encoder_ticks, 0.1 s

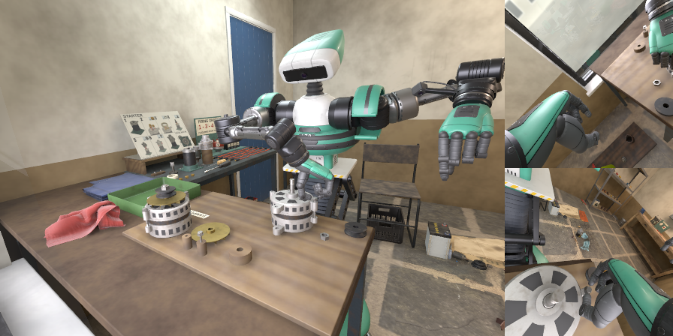R joints 91 4 -84 73 115 -79 -69, 410 139 103, 0 -2 -100, -70 71 -1, 8, tips 18 31 107, 18 63 108, 6 43 74, -10 40 66, -22 39 59. L joints 63 116 -47 123 108 -53 0, 400 416 221, 0 1 -100, -98 21 0, 19, tips 15 -23 124, 15 -71 125, 6 -44 74, -10 -40 66, -21 -39 60. Torso joints 227. Base. Camera 1018 360 371, -79 -56 -25, -57 82 -5
3083,2096,1087,2873,3362,1147,1262,8,18,31,107,18,63,108,6,43,74,-10,40,66,-22,39,59,2759,3372,1515,3443,3272,1441,2051,19,15,-23,124,15,-71,125,6,-44,74,-10,-40,66,-21,-39,60,227,0,0,2048

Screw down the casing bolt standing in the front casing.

3101,1977,1068,2701,3400,970,977,8,18,31,107,19,63,108,6,43,74,-10,40,66,-22,39,59,2759,3373,1513,3444,3271,1443,2051,19,15,-23,124,15,-71,125,6,-44,74,-10,-40,65,-21,-39,60,228,0,0,2048
